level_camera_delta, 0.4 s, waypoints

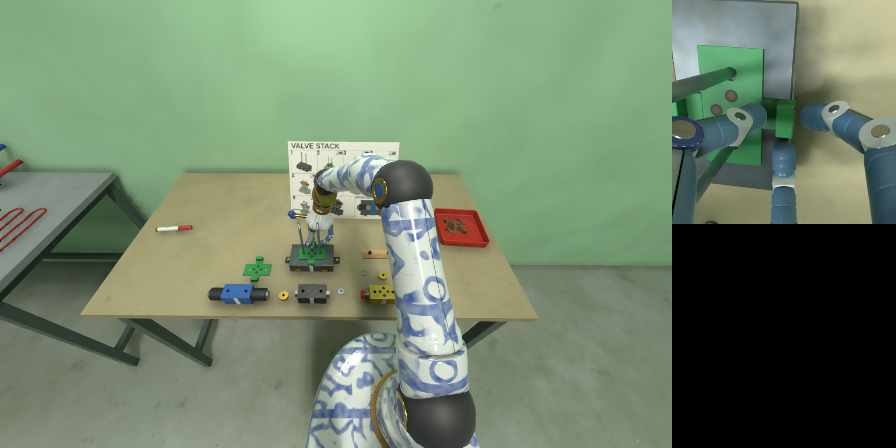R -73 675 522, -18 98 -10, 45 18 88, 26, tips 0 -23 147, 19 11 147, -16 9 145. Base. Head 0 48. Camera 732, 0 74 67, 100 0 0

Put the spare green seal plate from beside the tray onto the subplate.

R500494500500500500505t500500500i500500500m491505503 B500500500
